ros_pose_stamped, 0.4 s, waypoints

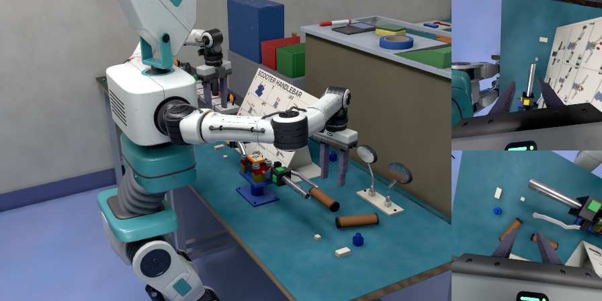R 483 -331 159, -1 0 -100, -25 97 1, 55. L 352 221 246, 1 -1 -100, 96 26 0, 61. Base. Camera -406 -1523 930, 37 83 -41, 90 -43 -5
right_pose: {position: {x: 0.4828, y: -0.3306, z: 0.1595}, orientation: {x: 0.125, y: -0.992, z: -0.003, w: 0.007}}
right_gripper: {position: 0.0551}
left_pose: {position: {x: 0.3518, y: 0.2207, z: 0.2462}, orientation: {x: 0.607, y: 0.794, z: -0.001, w: 0.005}}
left_gripper: {position: 0.0611}
base: {forward: 0.0000, left: 0.0000, turn_left: 0.000}

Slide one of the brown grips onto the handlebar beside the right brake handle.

right_pose: {position: {x: 0.5269, y: -0.3700, z: 0.0953}, orientation: {x: -0.109, y: -0.994, z: -0.002, w: 0.001}}
left_pose: {position: {x: 0.3516, y: 0.2208, z: 0.2461}, orientation: {x: 0.607, y: 0.794, z: -0.002, w: 0.005}}
